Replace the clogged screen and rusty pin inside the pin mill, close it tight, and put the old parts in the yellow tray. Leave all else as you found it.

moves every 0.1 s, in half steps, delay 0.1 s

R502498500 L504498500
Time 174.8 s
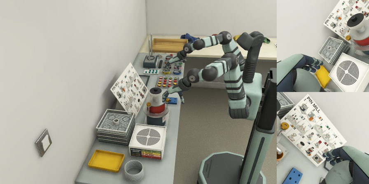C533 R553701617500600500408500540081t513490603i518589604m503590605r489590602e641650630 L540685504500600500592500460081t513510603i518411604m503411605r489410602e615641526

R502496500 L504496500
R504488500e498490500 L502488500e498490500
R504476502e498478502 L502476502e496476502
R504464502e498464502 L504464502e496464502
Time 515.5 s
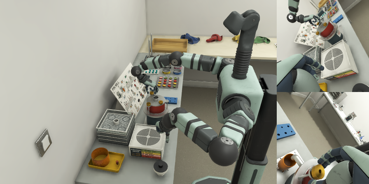C533 R514728589500600500598500519036t513515604i520563605m505563605r491534555e553658572 L523707462500600501532501405041t513498604i512424606m505463563r492466556e565647380

R504500502500458500500
hold
hold
hold
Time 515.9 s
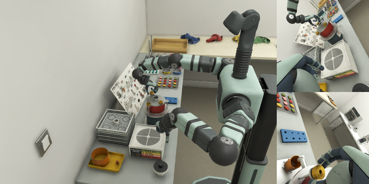C533 R514728589500600500595500532036t513515604i520563605m505563605r491534555e552658570 L523708462500600501532501405041t513498604i512424606m505463563r492466556e564647380

Rt500502500i500498500m500498500
Rt500505500i500495500m500495500
hold
R504498500500502500500t500505500i500495500m500495500
Rt500504500i500495500m500495500
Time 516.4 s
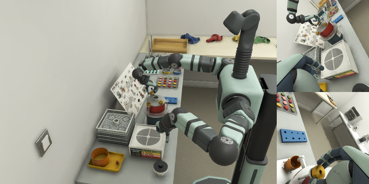C533 R514728589500600500595500531027t513519604i520559605m505559605r491534555e552658570 L523708462500600501532501405041t513498604i512424606m505463563r492466556e564647380

Rt500504500i500495500m500499500
R504500502500502500500t500504500i500499500m500501500
R504500500500506500500t500504499i499498500m500497499
R504500500500516500500t501511497i499495499m500492498r500500498
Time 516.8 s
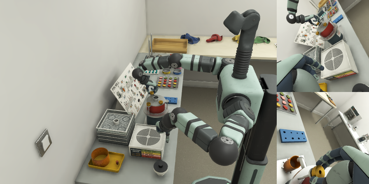C533 R514728589500600500596500530023t513522605i520556606m505559606r491534555e552658570 L523707462500600501532501405041t513498604i512424606m505463563r492466556e564647380

R506500499500530500500t501510497i499494498
R506500499498562502500t501512497i499494498m499492497r500500498
R506500499498596502500t501513496i499494498r500500498
R504500500500614502500t502515496i499493498m499492497r500500498
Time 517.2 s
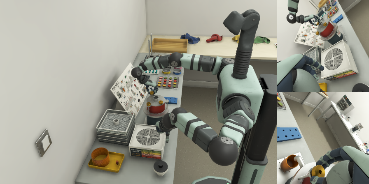C533 R514728589500600500600500497020t513523604i520555605m505556605r491534553e555658576 L523708462500600501532501405041t513498604i512424606m505463563r492466556e564647380

R504500498500616500500t502517495i499492498m500492497r500500498
R504500498500616500500t502517494i498491497m500491497r500500498
R504500498500616500500t501518494r500500498
R504500498500616502500r500501498
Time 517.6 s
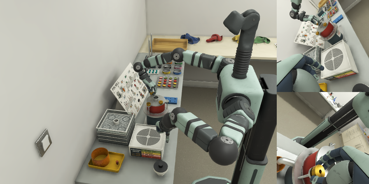C533 R514728590500600500564500423019t513523604i520555605m505556605r491534550e562652589 L523707462500600501532501405041t513498604i512424606m505463563r492466556e564647380

R502500498500616502500r500501498
R502500498500616500500
R502502498500616500500
R500502498500616500500r500501499
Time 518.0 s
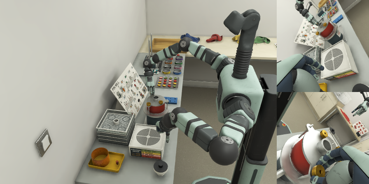C533 R515728589501600500485500401020t513523604i520555605m505556605r491535548e577640601 L524707462500600501532501405041t513498604i512424606m505463563r492466556e564647380

R500502498500616500500
R500502498502616500500e563478532
R500502498502616500500
R500504500502616500500
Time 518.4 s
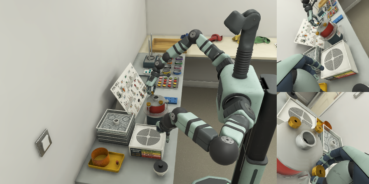C533 R514728589501600500416500446020t512523604i520555605m504556605r491536547e590635607 L524707462500600501532501405041t513498604i512424606m505463563r492466556e564647381

R500504500502616500500
R502502502502612500500
R502502502502606500500
R502502504502602500500
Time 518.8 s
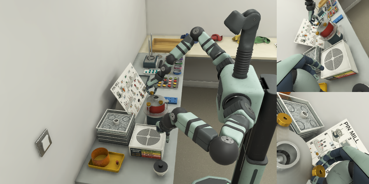C533 R514728589500600499403500524019t512524604i520555605m504556605r491536547e584629601 L523708462500600501532500405041t513498604i512424606m505463563r492466556e564647381

R502502504502602500500
R502500504502594500500e420510421
R504500504502574500500
R504500504500550500500
